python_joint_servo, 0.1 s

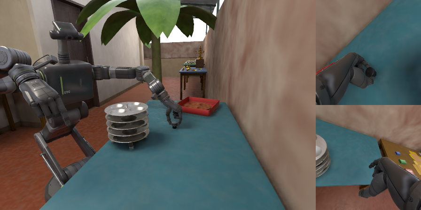R joints 104 60 -74 95 -100 73 -140, 590 -292 213, 0 21 -98, 100 0 0, 56, tips 15 -1 124, 15 95 125, 6 44 74, -10 40 66, -22 39 59. L joints 98 33 -98 71 57 -64 69, 699 238 32, -1 0 -100, -94 -35 0, 17, tips 15 -24 124, 15 -70 125, 6 -44 73, -10 -40 65, -21 -40 59. Torso joints 175. Base. Camera 1155 -502 407, -58 76 -30, 80 60 -3
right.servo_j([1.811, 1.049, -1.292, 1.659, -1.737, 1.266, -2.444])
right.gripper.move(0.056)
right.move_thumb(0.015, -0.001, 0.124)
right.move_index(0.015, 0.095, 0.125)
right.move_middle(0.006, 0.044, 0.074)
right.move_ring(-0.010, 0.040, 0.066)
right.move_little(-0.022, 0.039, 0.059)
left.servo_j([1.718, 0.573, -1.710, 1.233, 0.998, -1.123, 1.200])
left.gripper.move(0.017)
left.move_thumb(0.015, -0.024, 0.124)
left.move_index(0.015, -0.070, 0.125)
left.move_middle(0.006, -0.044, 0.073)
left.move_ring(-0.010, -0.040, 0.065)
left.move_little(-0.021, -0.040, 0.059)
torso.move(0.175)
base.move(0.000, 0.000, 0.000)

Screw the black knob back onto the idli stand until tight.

right.move_thumb(0.015, -0.002, 0.124)
right.move_index(0.014, 0.095, 0.125)
right.move_little(-0.021, 0.039, 0.059)
left.servo_j([1.725, 0.575, -1.706, 1.236, 1.003, -1.131, 1.194])
left.gripper.move(0.001)
left.move_thumb(0.016, -0.043, 0.119)
left.move_index(0.017, -0.051, 0.120)
left.move_middle(0.006, -0.044, 0.070)
left.move_ring(-0.010, -0.040, 0.063)
left.move_little(-0.021, -0.040, 0.056)
